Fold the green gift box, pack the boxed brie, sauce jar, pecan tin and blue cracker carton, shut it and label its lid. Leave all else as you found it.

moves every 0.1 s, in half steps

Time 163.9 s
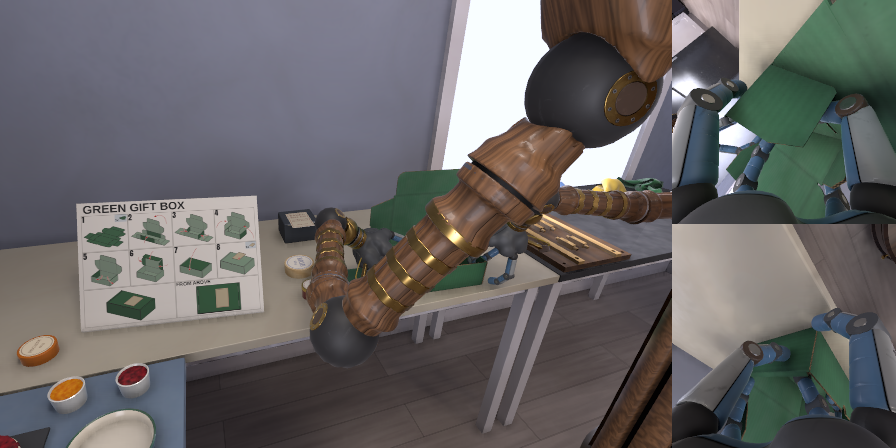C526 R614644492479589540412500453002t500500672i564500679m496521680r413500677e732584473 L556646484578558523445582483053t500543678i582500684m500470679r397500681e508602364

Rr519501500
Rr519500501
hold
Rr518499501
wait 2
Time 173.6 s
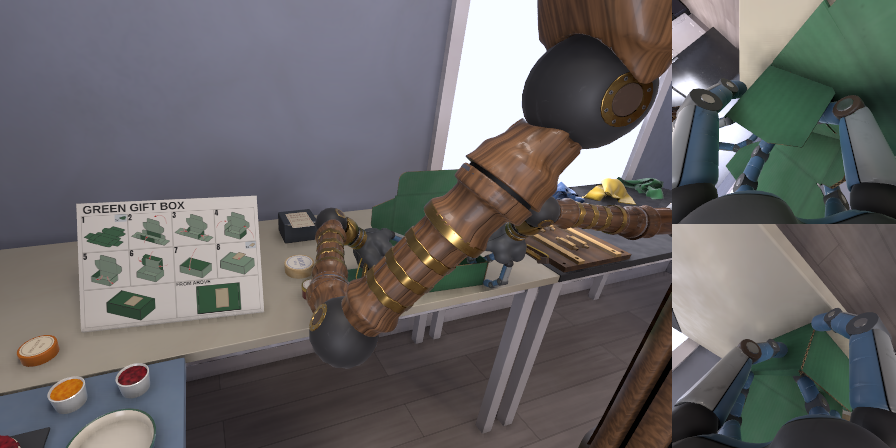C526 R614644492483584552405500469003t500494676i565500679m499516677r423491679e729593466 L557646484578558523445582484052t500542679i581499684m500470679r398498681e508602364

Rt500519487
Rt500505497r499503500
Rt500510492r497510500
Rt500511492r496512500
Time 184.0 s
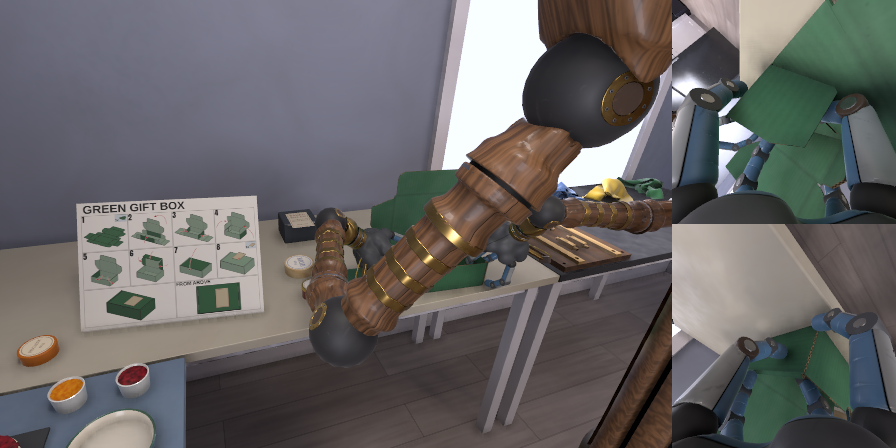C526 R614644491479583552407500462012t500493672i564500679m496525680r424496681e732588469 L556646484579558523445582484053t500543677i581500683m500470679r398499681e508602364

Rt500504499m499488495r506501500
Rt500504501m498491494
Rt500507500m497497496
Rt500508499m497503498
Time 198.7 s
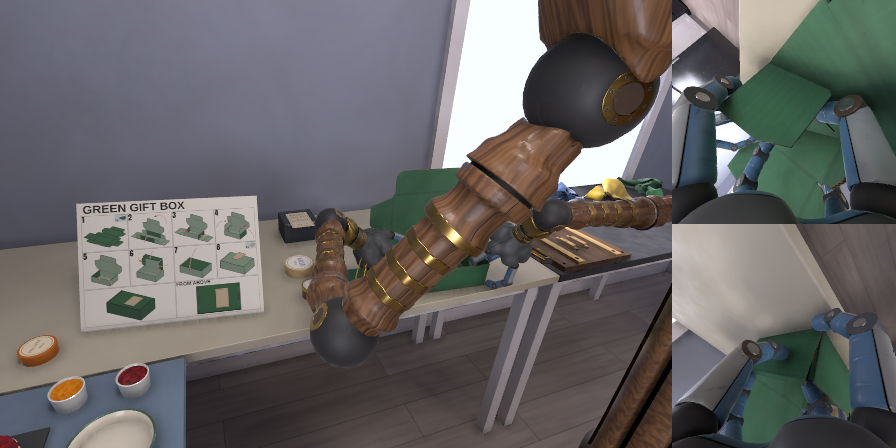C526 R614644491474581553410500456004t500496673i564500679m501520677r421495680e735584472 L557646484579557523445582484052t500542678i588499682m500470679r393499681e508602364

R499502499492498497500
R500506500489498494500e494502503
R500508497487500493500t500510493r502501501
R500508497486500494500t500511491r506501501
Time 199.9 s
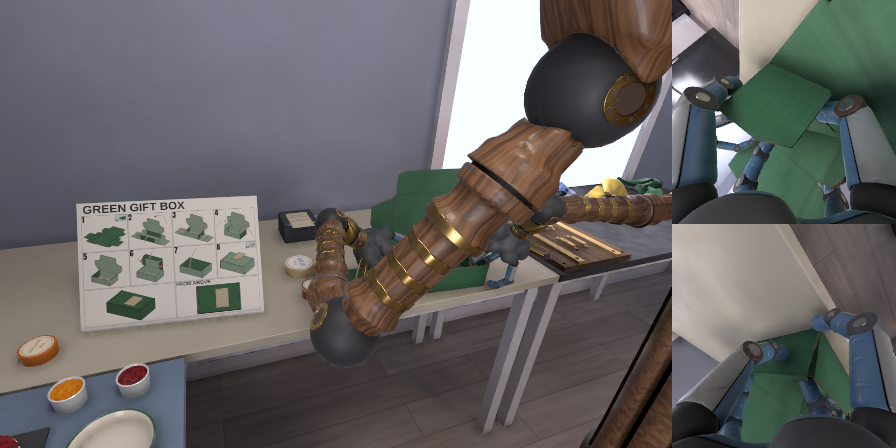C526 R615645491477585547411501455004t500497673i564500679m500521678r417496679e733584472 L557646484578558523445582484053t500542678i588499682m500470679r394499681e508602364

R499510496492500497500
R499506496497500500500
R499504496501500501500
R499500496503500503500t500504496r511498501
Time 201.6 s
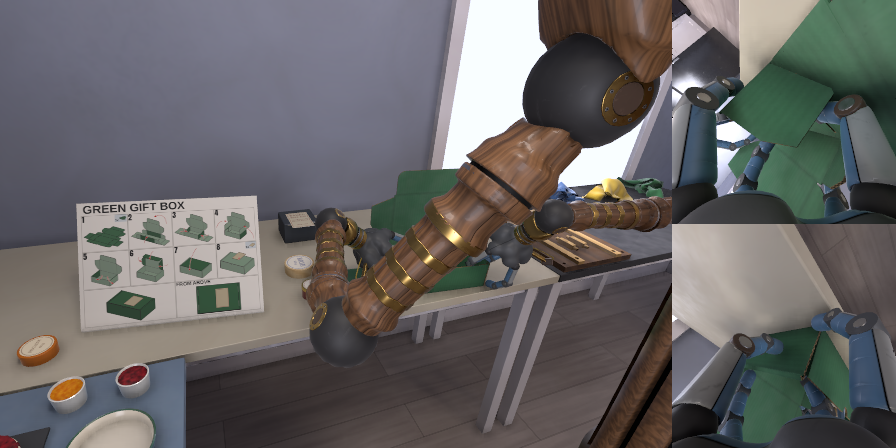C526 R614644491473580554410500456024t500488675i564500679m499532678r424494681e736585471 L557646484579557523445582484053t500542678i586499683m500470679r394499681e508602364

Rt500502502m503492500
Rt500498504m503492500
Rt500498503m502490498
Rm500489497
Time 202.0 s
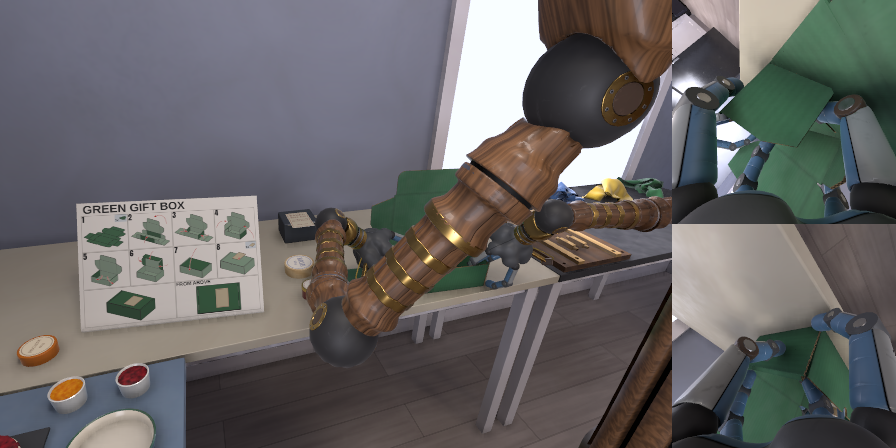C526 R614644491473580554410500456016t500489678i564500679m502525680r424495681e736585471 L557646484579557523445582484053t500542678i586499683m500470679r394499681e508602364

Rm498490495
Rm497496496
Rm495503498
Rm496508500
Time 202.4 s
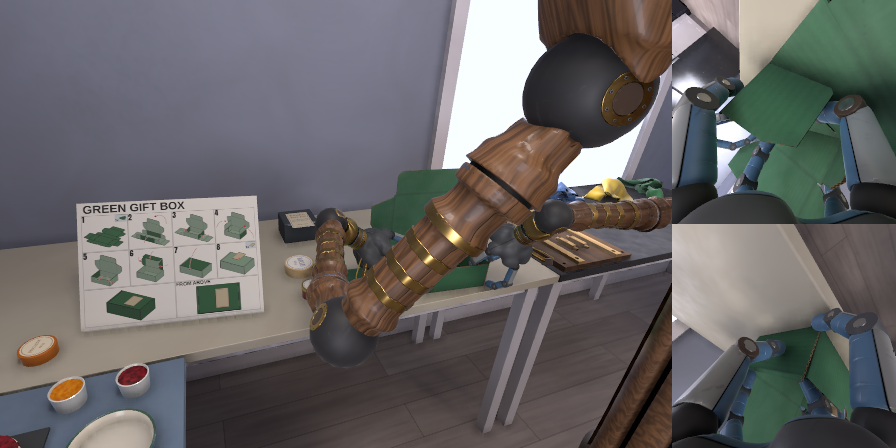C526 R614644491473580554410500456013t500490678i564500679m499523678r424495681e735585471 L557646484579557523445582484053t500542678i586499683m500470679r394499681e508602364

Rm497508500 Lt500504501i507501496r485500494
Rm500506500 Lt500505501i507502496r481500492
Rm503501500 Lt500506501i507503496r481500491
Rt500499500m507495500 Lt500509502i504502496r487500492
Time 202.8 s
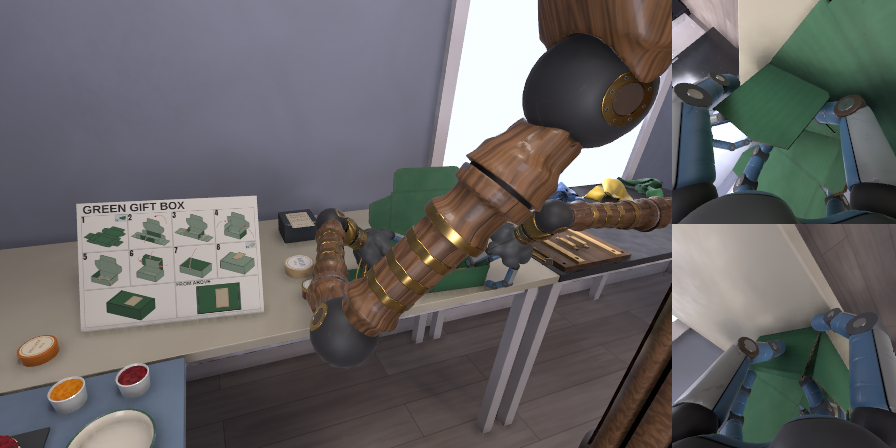C526 R614644491473580554410500456022t500489678i564500679m497531678r424495681e736585471 L557646484578558523445582484051t500541678i592501679m500470679r377499674e508602364

Rt500499501m509492500 Lt500512503i497500499r496500497
Rm510492500 Lt500514504i495498501r502500501
Rm509492500 Lt500517504r505500503
Rm507490498 Lt500518505i496499501
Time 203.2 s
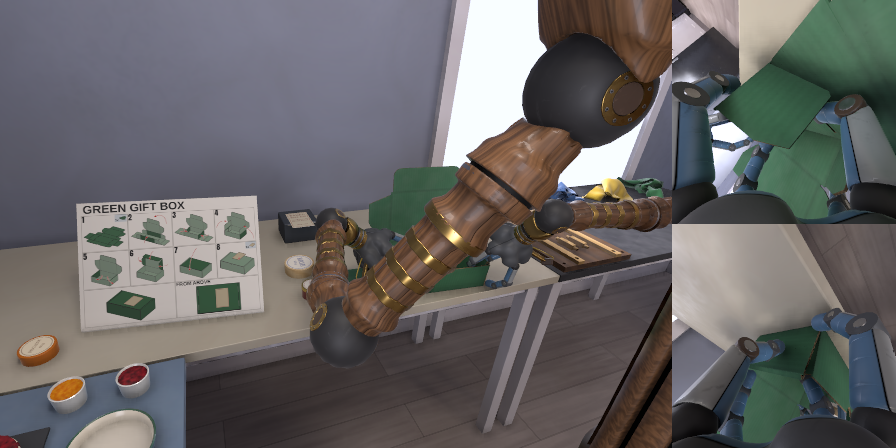C526 R614644491473580554410499456020t500488679i564500679m503527680r424495681e736585471 L557646484579557523445582484052t500542678i590501678m500470679r374499672e508602364

Rm504488496 Lt500520505i494498501
Rm501489494 Lt500521505i492498501r502500501
Rm499493496 Li490497502
Rm497498497 Lt500521504i488496501r502500501
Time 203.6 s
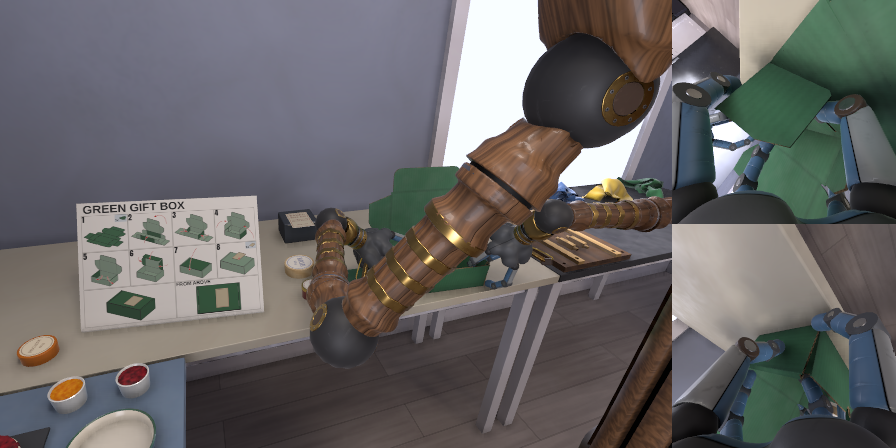C526 R614644491473580554410499456017t500488679i564500679m502525680r424495681e735585470 L557646484579557523445582484053t500543678i589501679m500470679r377499673e508602364

Rm495500498 Li487496501
Rm495502498 Li486496500r500501499
Rm497500497 Lt500521503i486496500r497502497
Rm500497497 Lr495502495
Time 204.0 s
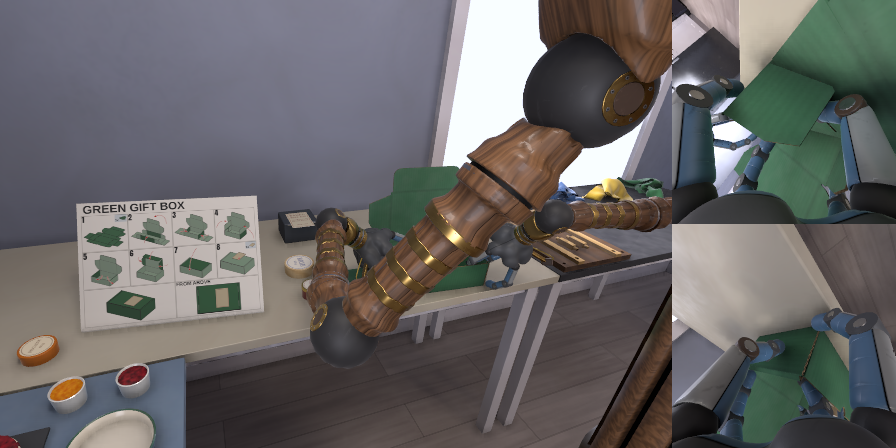C526 R614644491473580554410500456021t500488679i564500679m496528678r424495681e736585470 L557646484579557523445582485054t500543678i584499679m500470679r378500673e508602364

Rm504494497 Li493497500r496501496
Rm507490497 Li497497500r501500499
Rm510490498 Li501498500r506498503
Rm511492500
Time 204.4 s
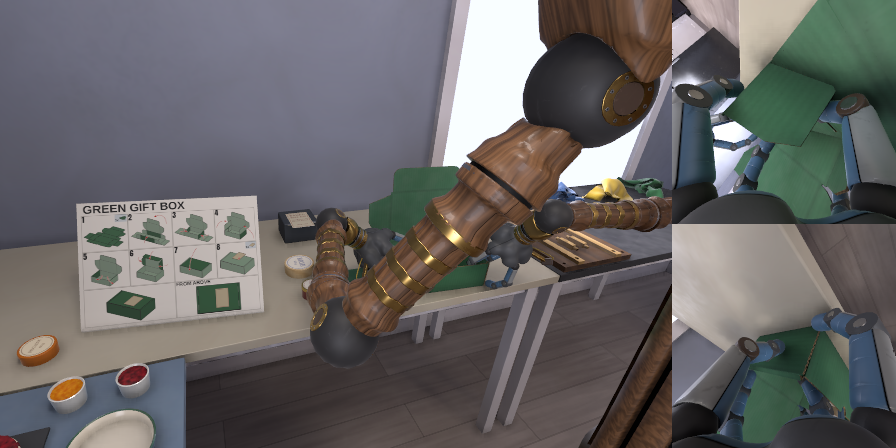C526 R614644491473580554410500456017t500488679i564500679m500525678r424495681e735585471 L557646484579557523445582485054t500544677i585499679m500470679r377501671e508602364

Rm510492499 Lt500501502i503501500r503499503
Rm507494499 Li503501500r506499505
Rm503495498 Lt500501503i503502501
Rm499497497 Lt500504503i501501500r501500501
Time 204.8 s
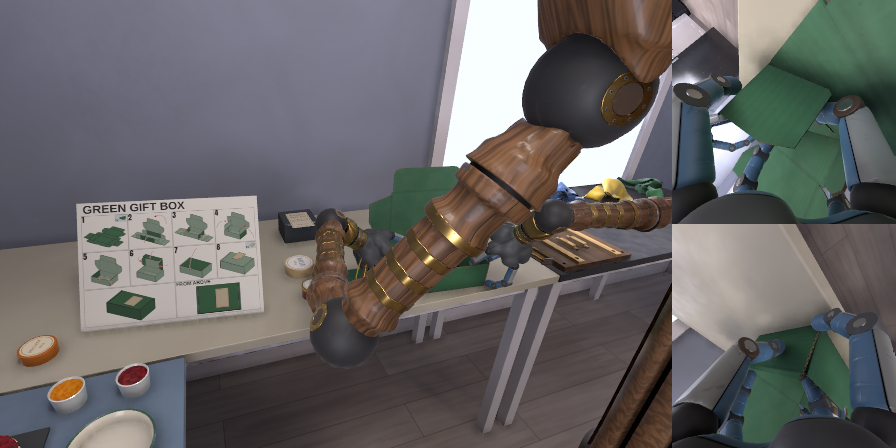C526 R614644491473580554410499456015t500488679i564500679m504523679r424495681e735585471 L557646484578558523445582484050t500540678i589500679m500470679r383500675e508602364

Rm496502498 Lt500509503i499500500r497500498
Rm493506499 Lt500514503
Rm492506499 Lt500518502i496499500
Rm493506500 Lt500522501i494498500
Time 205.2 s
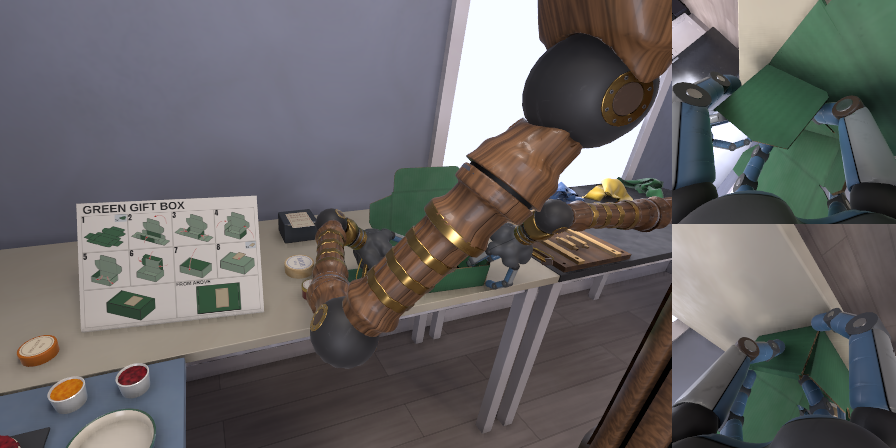C526 R614644491473580554410500456021t500488679i564500679m497529678r424495681e736585470 L557646484579557523445582484051t500541678i589501679m500470679r380500674e508602364

Rt500511494m500492500 Lt500522501i492497500
Rm503491500 Lt500523502i491496500
Lt500522504i490495500
Rt500511494 Lt500521506i491494501
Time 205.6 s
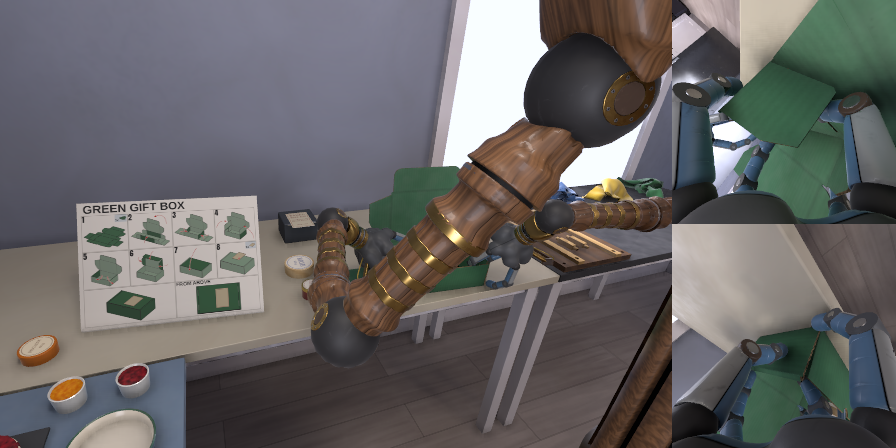C526 R615644491473580554410500456012t500494676i564500679m498526679r424495681e736584470 L558645484579557523445582484055t500545676i586500678m500470679r379501673e508602364

Rt500514492
Rt500518488
Rt500519486 Lt500500502i504502500
Rt500515489 Lt500499502i506504500
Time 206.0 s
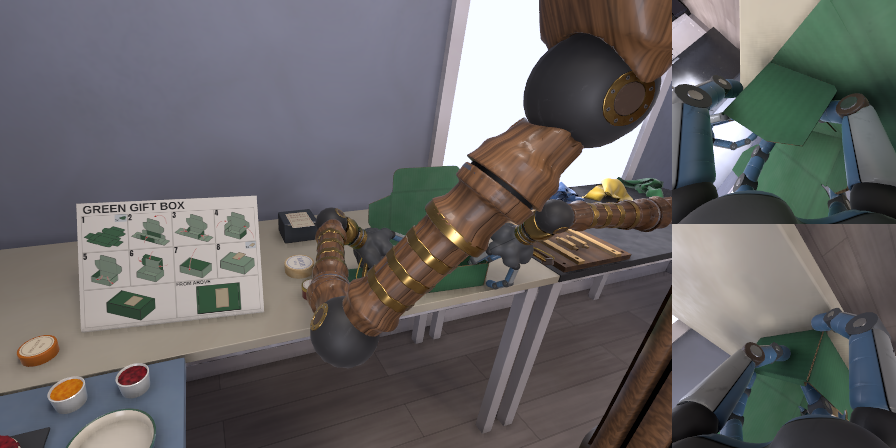C526 R615644491473580554410500456006t500501673i564500679m498526679r424495681e736584471 L557646484579557523445582484054t500543678i585498679m500470679r380500674e508602364

Rt500510492 Lt500499502i508506500r499498500
Lt500503503i506505500r499500500
Lt500508503i499500500
Lt500514503i496497500r501501500
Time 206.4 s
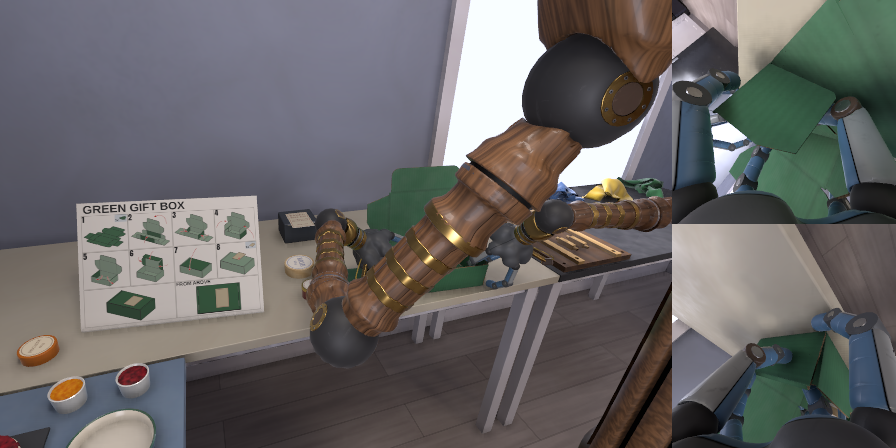C526 R615644491473580554410500456004t500503671i564500679m498526680r424494681e736584471 L556646484578558523445582484049t500539679i593504679m500470679r379499673e508602364

Rt500497500m502498499 Lt500519502i495496500
Rt500495500m502489497 Lt500521501
Rt500492502 Lt500522501i497498500
Rt500494500m501490498 Lt500523502i495497500r499499500
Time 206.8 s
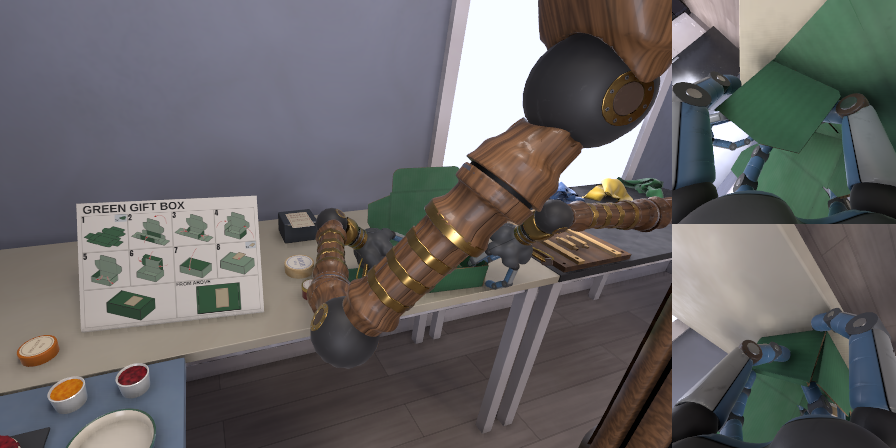C526 R614644491473580554410500456007t500498672i564500679m500524680r424495681e735585471 L557646484579557523445582484054t500544677i589501679m500470679r380501674e508602364

Rt500502498 Lt500522503i493496500r498498499
Rt500505498 Lt500521505i492495500r498496499
Rt500507498m500492497 Lt500519507i490495501r499494500
Rt500508494 Lt500514507i489494501r500493500
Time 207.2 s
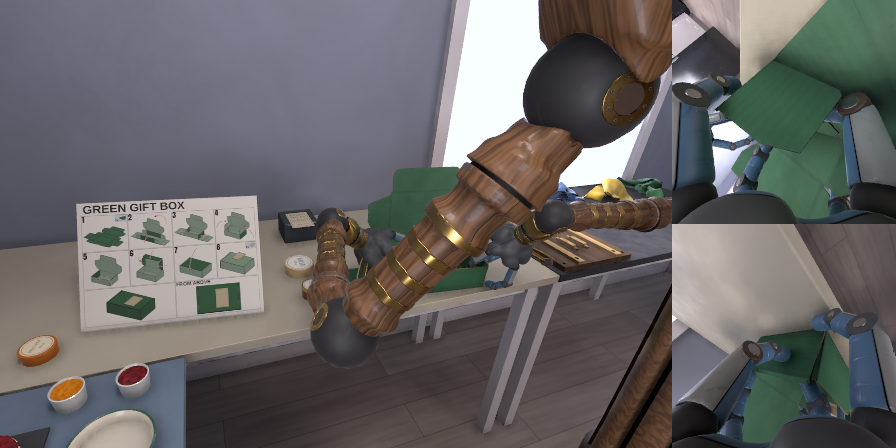C526 R614644491473580554410500456005t500499671i564500679m500524681r424495681e735585471 L557646484579557523445582484054t500544677i588500678m500470679r378500673e508602364

Rt500506495
Rt500504496
Rt500503497
Rt500502497
hold
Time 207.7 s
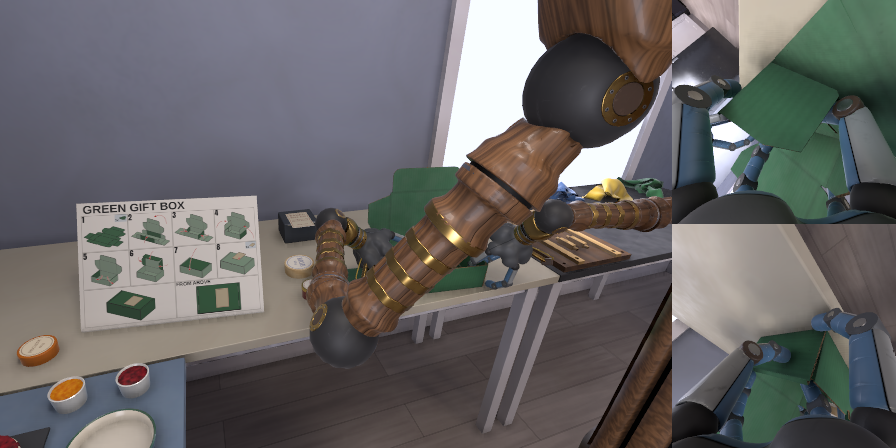C526 R614644491473580554410500456004t500500669i564500679m500524681r424495681e736585471 L557646484578558523445582484051t500541679i586497679m500470679r380496674e508602364

Rt500504495m500496497
Rt500512490m500484493
hold
Rt500511492
hold
Rt500509492m500483492
hold
Rt500509493
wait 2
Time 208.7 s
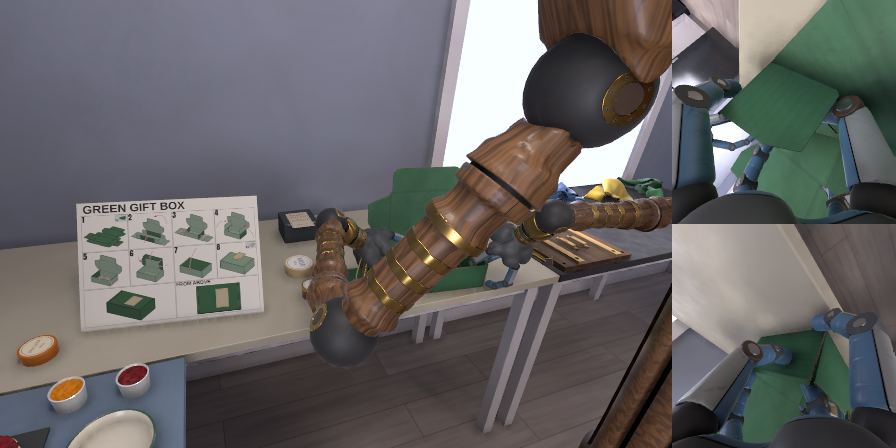C526 R614644491473580554410499456002t500502668i564500679m500524681r424495681e736584470 L557646484578558523445582484051t500541679i586497679m500470679r380496674e508602364

R501500499501496499500
R501500499503494500500
R501498501501492501500
R501498501501490501500
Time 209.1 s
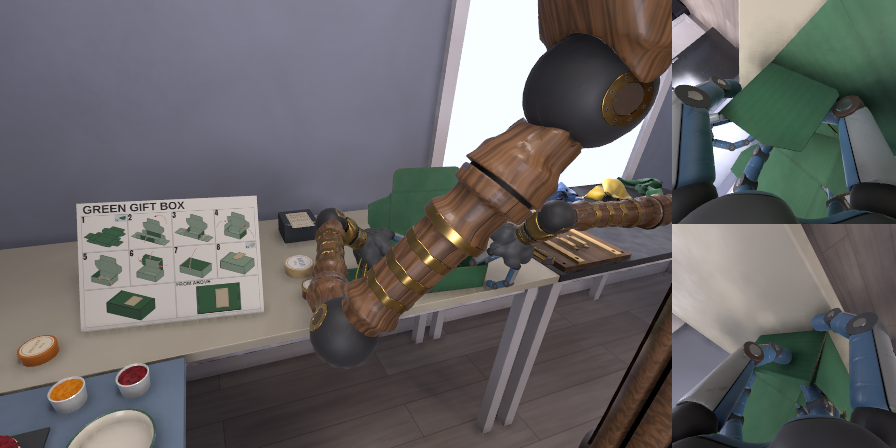C526 R614644491470579553413500451002t500502669i564500679m500524682r424495681e737582471 L557646484578558523445582484051t500541679i586497679m500470679r380496674e508602364

R500502500499492499500
R499504499496496496500
R499506499492498494500
R499508499489498494500
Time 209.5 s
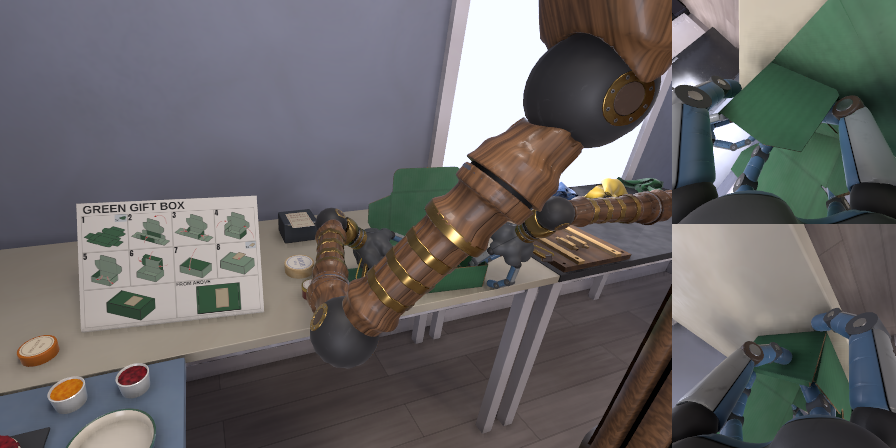C526 R614645491470582549414500448002t500502668i564500679m499524682r423495681e738580474 L557646484578558523445582484052t500541679i586497679m500470679r380496674e508602364

R499512499489500491500
R499514499489500491500
R499516499487500493500r504500501
R499518499487500493500r504500501
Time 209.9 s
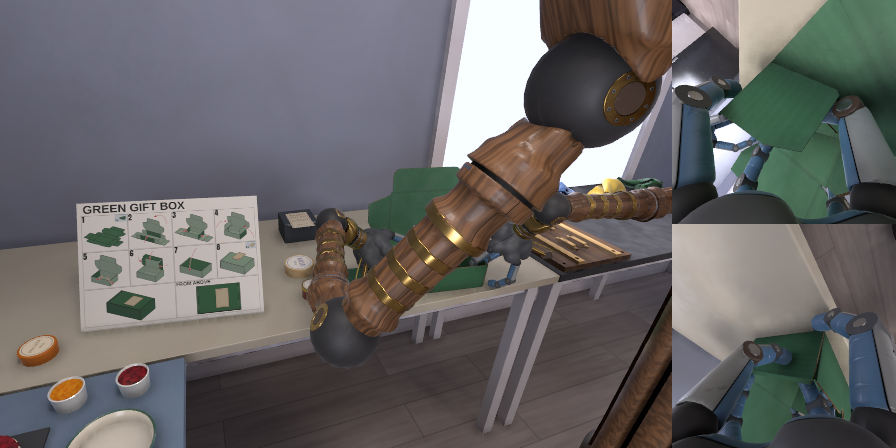C526 R614645491472585545414500449002t500502668i564500679m498524682r419495680e736580475 L557646484578558523445582484052t500541679i586497679m500470679r380496674e508602364

hold
R499518499490498493500
hold
hold
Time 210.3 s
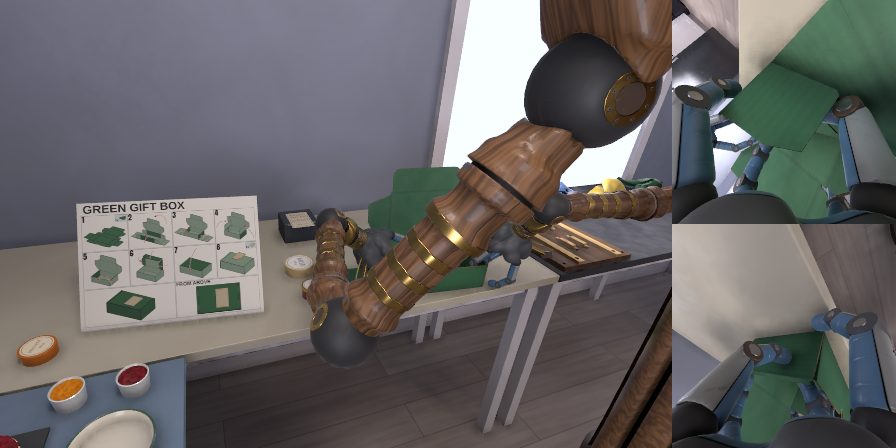C526 R614645491472585545415500448003t500502668i564500679m497524682r419494679e736579476 L557646484578558523445582484052t500541679i586497679m500470679r380496674e508602364

R500518500487500493500
R500520500486502491500
R499522499484502490500
R499524499482500490500
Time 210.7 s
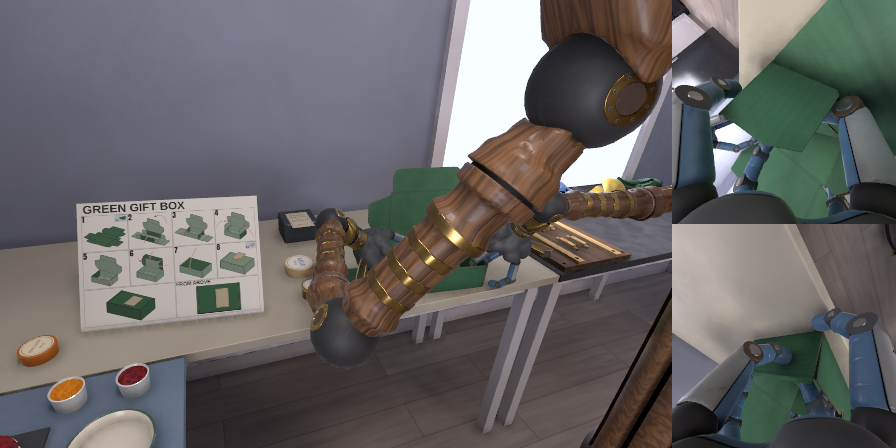C526 R614645491474586543414500449003t500502669i564500679m497524682r416495679e735580476 L557646484578558523445582484052t500541679i586497679m500470679r380496674e508602364

R499526499480500489500
R499528499479502487500
R499530499479502487500
R499534499476500487500
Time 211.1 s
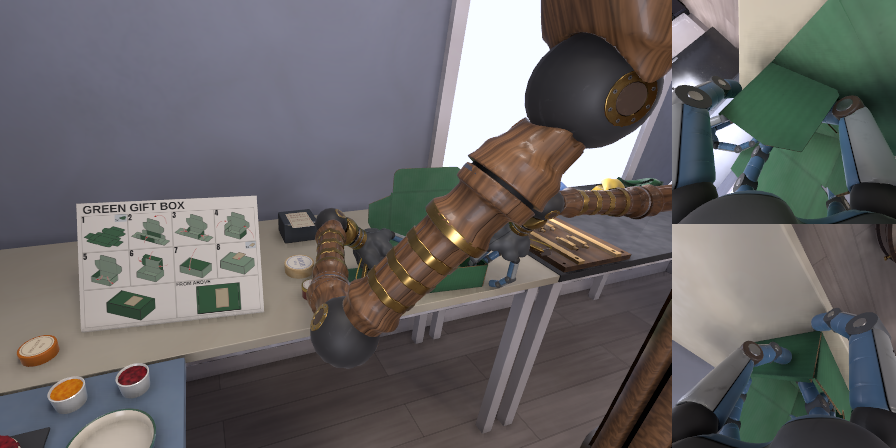C526 R614645491476588541414500450002t500502669i564500679m496524681r411495678e734580477 L557646484578558523445582484052t500541679i586497679m500470679r380496674e508602364

R500536500475500486500
R500538500475502486500
R500538500475502486500
R500540500473502484500
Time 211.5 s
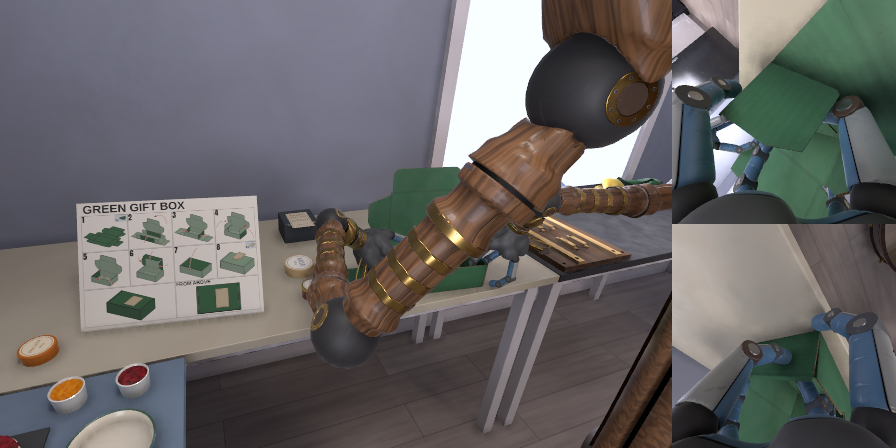C526 R614645491478590538413500450002t500502668i564500679m496523681r406495677e733580478 L557646484578558523445582484052t500541679i586497679m500470679r380497674e508602364

hold
hold
R500538500476500487500 Lt500504500i487503500r509504505
Lt500506499i481504501r511504504
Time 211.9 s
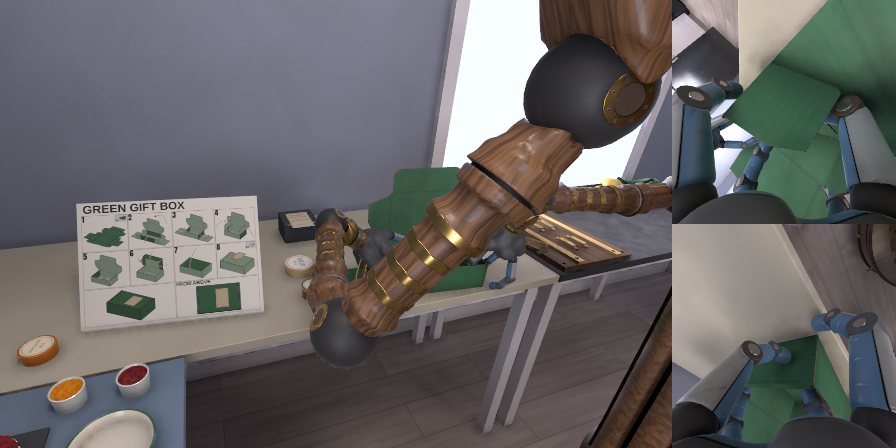C526 R614648491481593532414500449002t500501668i564500679m494522680r414501680e731580479 L557646484578558523445582484051t500540678i583497679m500470679r383498676e508602364

Lt500509498i487503502r508503503
Lt500511499r505501501
Lt500512501r503500501
Lt500512503r504499501
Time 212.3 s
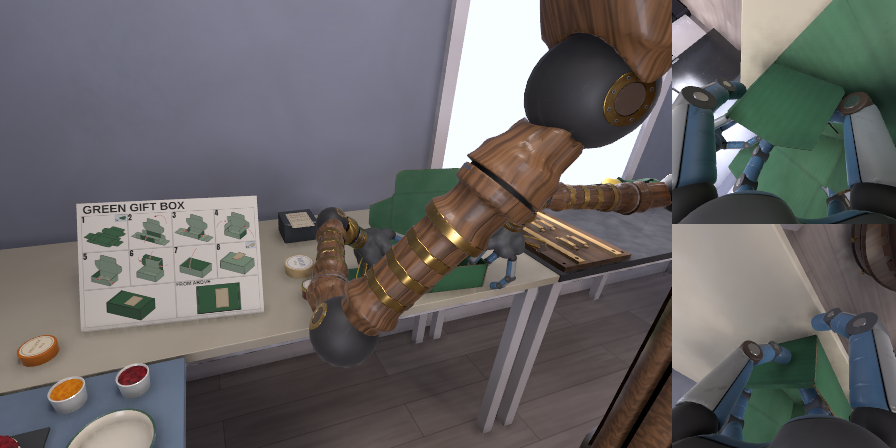C526 R614648491482594530414500449002t500501669i564500679m493522680r416501680e730579479 L557646484578558522444582484055t500544676i581499680m500470679r389501677e508602364

Lt500511506i489501501
Lt500508507
hold
Lt500502502r503501501
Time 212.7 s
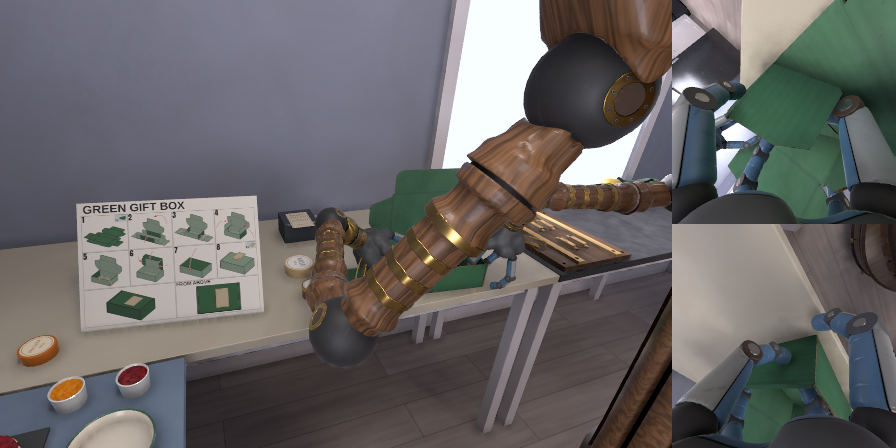C526 R614648491482594529414500449002t500501668i564500679m493522680r416501680e730579480 L556646484578558523444582483052t500542680i581498681m500470679r391500678e508602364

Lt500504500r505502501
Lt500506499r506502502
R500516497499504499500t500500503i497500500m507496499r499499499 Lt500510499r506502502
R501508499510502504500t500490511i492500500r504499499 Lt500512500i489503501
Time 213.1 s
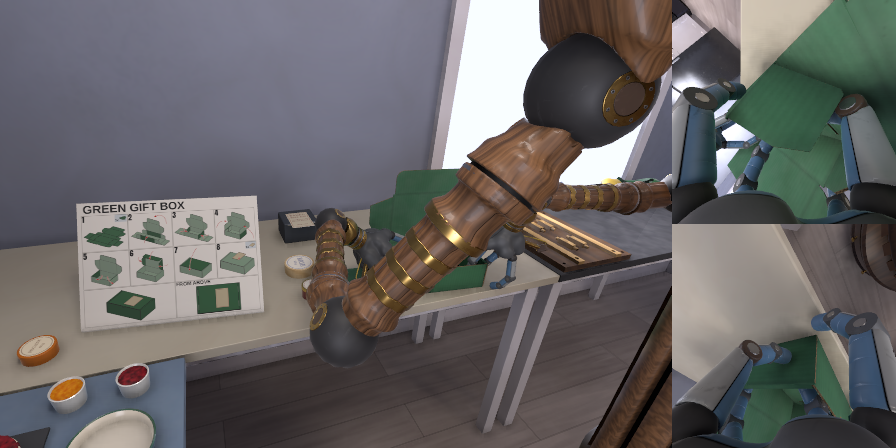C526 R614648490481593531414500449003t500500670i563500679m494523681r415502680e730579479 L557646484579557522445582484053t500543677i581498681m500470679r394502678e508602364

R503496497521500513500i488500500r508499499 Lt500514501r505500501
R504484499528500517500i488500500r510498499
R506476497530500516500i488500500r511498500
R506474494518500510500t500499500i488500500r511498500
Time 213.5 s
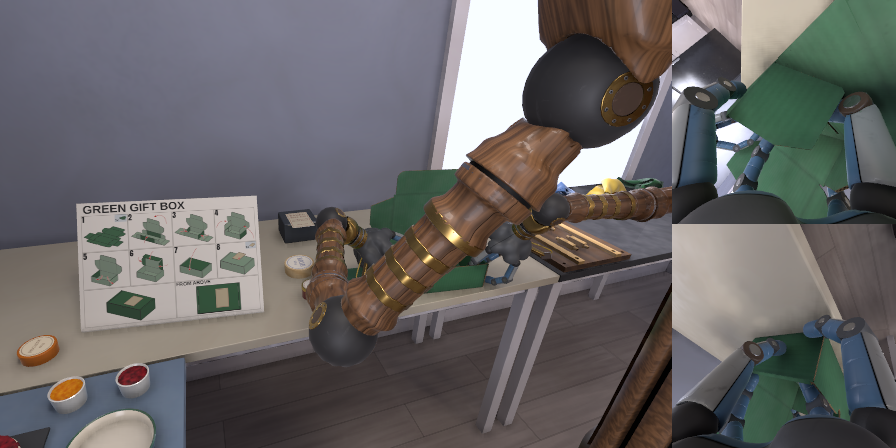C526 R614644491471583547414500448012t500491679i549500679m499523681r427500679e736580476 L557646484579558522445582484055t500545676i581499681m500470679r396503679e508602364

R504472493507500504500i488500500r499499500
R504468493i488500500r496500500
R503464492i488500500
R503462492t500496500i487500500m500503497r519500502e499498501
